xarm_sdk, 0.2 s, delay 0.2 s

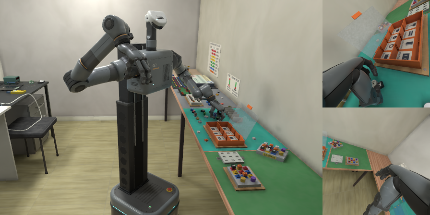R 351 -458 434, 0 0 -100, 100 0 0, 96, tips 17 -13 122, 29 106 123, 6 107 125, -18 107 121. L 394 298 24, 2 0 -100, -100 -5 -2, 14, tips 17 -25 108, 26 -67 109, 6 -44 75, -13 -40 67. Base. Camera 981 -1148 644, -56 76 -34, 80 60 2
right.set_servo_cartesian([351.4, -458.4, 433.8, 180.0, 0.0, 90.0])
right.set_gripper_position(850)
right.move_thumb(16.8, -12.7, 121.9)
right.move_index(29.1, 106.0, 123.5)
right.move_middle(5.6, 107.0, 124.6)
right.move_ring(-18.0, 106.8, 121.1)
left.set_servo_cartesian([393.9, 297.8, 23.8, -178.8, 0.1, -87.4])
left.set_gripper_position(121)
left.move_thumb(17.2, -25.3, 107.6)
left.move_index(25.8, -67.1, 109.4)
left.move_middle(5.6, -43.8, 74.7)
left.move_ring(-13.1, -40.2, 66.7)
base.move(0.0, 0.0, 0.0)

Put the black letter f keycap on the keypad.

right.set_servo_cartesian([351.5, -458.8, 433.6, 180.0, 0.0, 90.0])
left.set_servo_cartesian([394.0, 298.0, 21.7, -178.9, 0.1, -87.4])
left.set_gripper_position(119)
left.move_thumb(17.2, -25.5, 107.6)
left.move_index(25.5, -67.2, 109.3)
left.move_middle(5.6, -43.8, 74.3)
left.move_ring(-13.3, -40.1, 66.0)
